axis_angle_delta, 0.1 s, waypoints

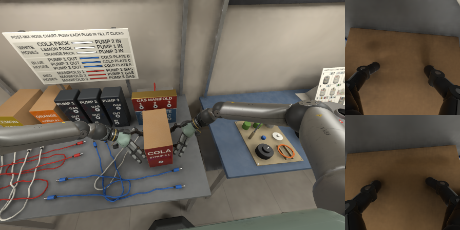R 552 -63 78, -3 77 -63, -100 -5 0, 74, tips 0 -45 145, 23 102 129, 0 47 146, -23 102 129. L 544 93 82, 4 -78 -62, 100 5 -1, 75, tips 0 46 145, 23 -103 129, 0 -46 146, -23 -101 131. Base. Camera 132 -11 740, 66 -8 -74, -13 -99 0

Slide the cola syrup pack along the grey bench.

right position: -0.2 1.3 0.0; rotation: 0.61 0.27 0.75 1.3; gripper: 7.6; thumb: 0.0 -0.3 0.1; index: 0.0 0.0 0.0; middle: 0.0 -0.2 0.2; ring: 0.0 0.0 0.0
left position: 0.0 -1.3 0.1; rotation: -0.93 -0.25 0.26 0.8; gripper: 7.5; thumb: 0.0 0.1 0.0; index: 0.0 0.0 0.0; middle: 0.0 0.1 0.1; ring: 0.0 -0.3 -0.2
base: 0.0 0.0 0.0
